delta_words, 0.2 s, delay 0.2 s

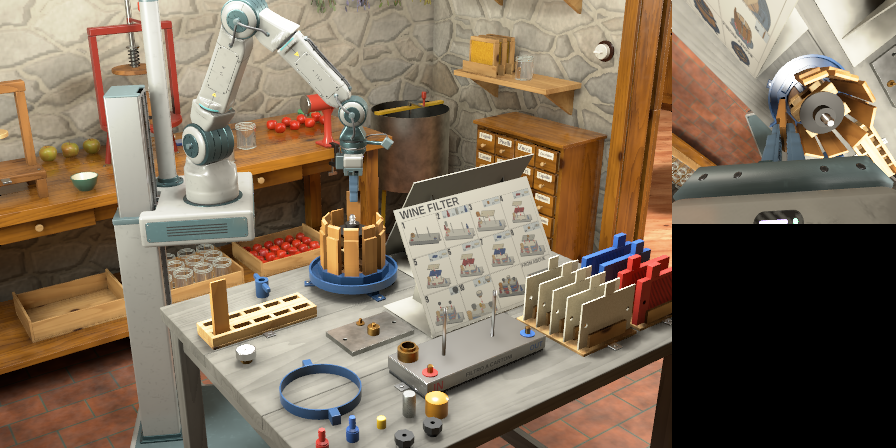R 30 676 1898, -1 100 -1, -4 -1 -100, 7. Base. Camera 882, -1 37 93, 100 2 0

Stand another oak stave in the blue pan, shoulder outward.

R down 15 cw 1 close 7
